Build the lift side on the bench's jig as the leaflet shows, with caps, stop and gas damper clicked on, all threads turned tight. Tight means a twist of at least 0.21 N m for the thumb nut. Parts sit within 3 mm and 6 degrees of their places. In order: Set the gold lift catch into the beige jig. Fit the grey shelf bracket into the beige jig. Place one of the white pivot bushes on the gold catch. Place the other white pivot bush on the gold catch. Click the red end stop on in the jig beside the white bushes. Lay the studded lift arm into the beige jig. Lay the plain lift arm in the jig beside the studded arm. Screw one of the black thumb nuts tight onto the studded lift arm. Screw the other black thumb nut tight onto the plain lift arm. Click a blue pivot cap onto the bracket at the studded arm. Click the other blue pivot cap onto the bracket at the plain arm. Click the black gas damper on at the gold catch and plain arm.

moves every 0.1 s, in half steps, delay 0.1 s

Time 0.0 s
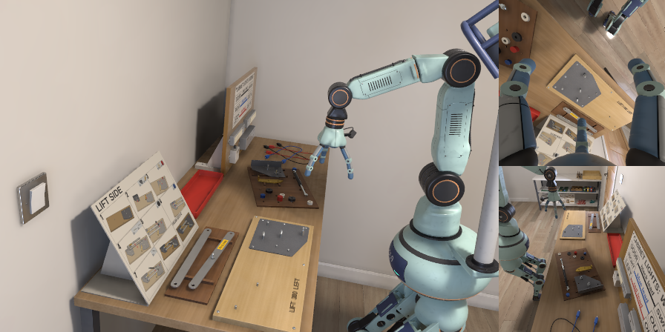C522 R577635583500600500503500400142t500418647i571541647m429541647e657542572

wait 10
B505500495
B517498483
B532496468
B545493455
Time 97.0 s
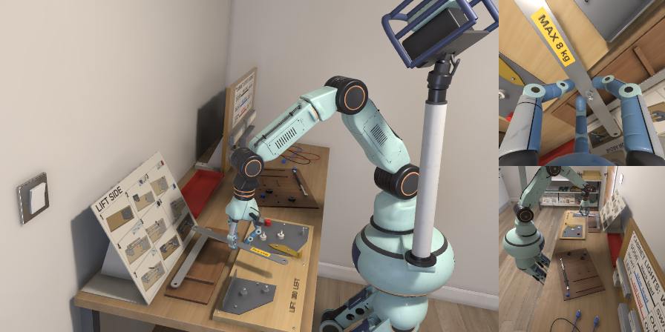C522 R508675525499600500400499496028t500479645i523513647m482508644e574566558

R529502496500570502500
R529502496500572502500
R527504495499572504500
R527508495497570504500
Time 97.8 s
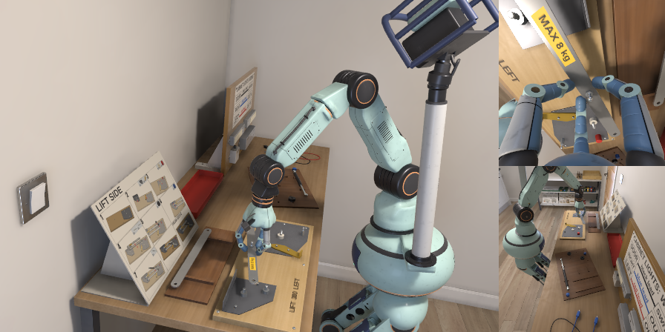C522 R521678523496600501450497587028t500479645i523513647m482508644e581561557

R513510498500530502500
R508508500500518502500
R504506501500508500500
R500504500
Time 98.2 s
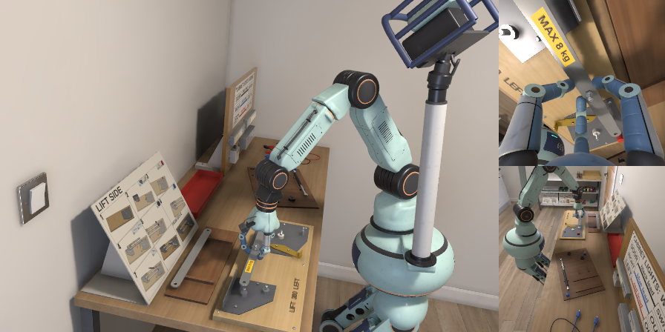C522 R523681523495600501469497595028t500479645i523513647m482509644e581561557

hold
hold
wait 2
R502500500
R504502501
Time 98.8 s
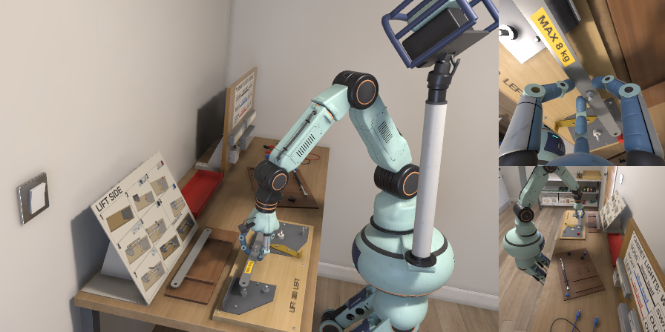C522 R523682523495600501469497595028t500479645i523513647m482509644e581562557

R504504501
R502506500
R502506500
R502506500
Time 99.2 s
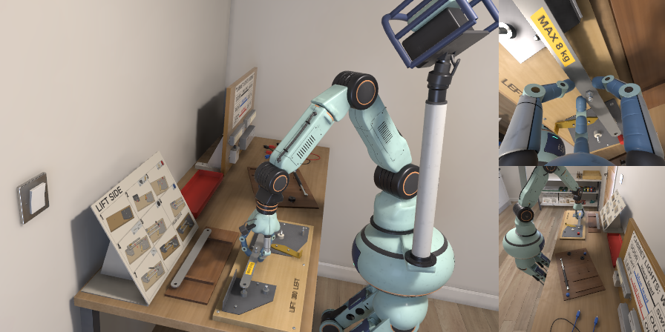C522 R523683523495600501469497595028t500479645i523513647m482509644e580562556

R500506500
R500506500
R500504500
R500504500
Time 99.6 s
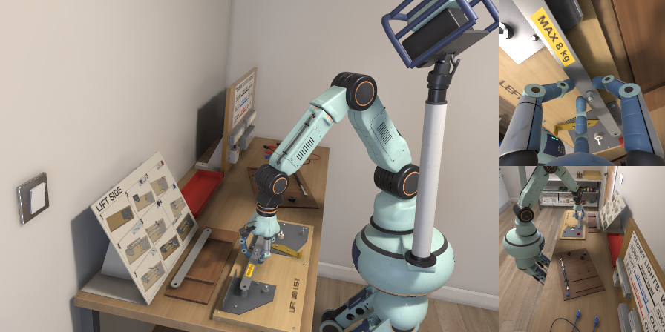C522 R523684523495600501469497595028t500479645i523513647m482509644e580562556

R500504500
R500506500t500502499i489495496
R500506500
R500508500
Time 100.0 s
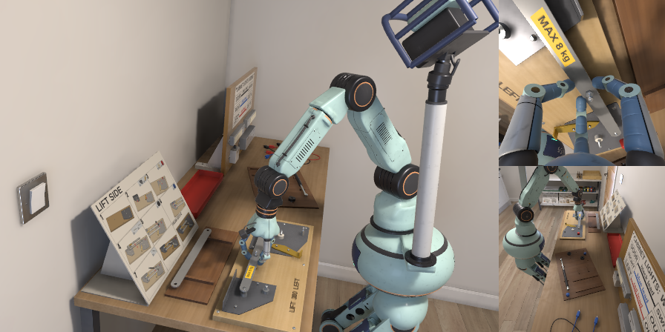C522 R523686523495600501469497595029t500479645i523513647m482509644e579563556

R502508500
R502508500
R500508500
R500508500
